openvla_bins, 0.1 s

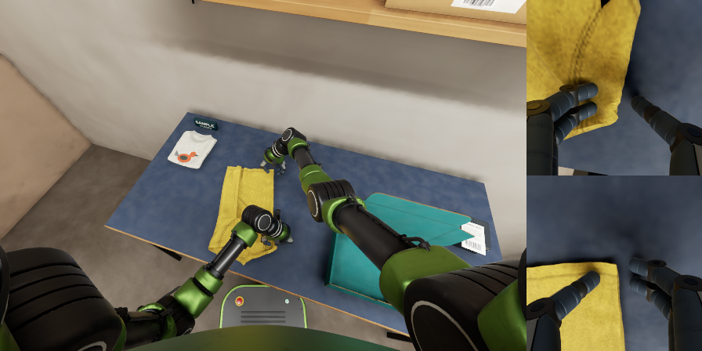R 46 -21 1029, 0 53 85, 100 3 -2, 31, tips 0 -24 145, 12 24 147, -12 24 147. L 50 259 854, 0 53 85, 99 12 -7, 36, tips 0 27 145, 12 -26 146, -12 -26 146. Base. Head 0 58. Camera 880, 0 -53 -85

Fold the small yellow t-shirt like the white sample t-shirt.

128 128 128 128 128 128 64 128 128 128 128 128 128 128 128 128 128 128 128 128 128 128 73 128 128 128 128 128 128 128 128 128 128 128 128 128 128
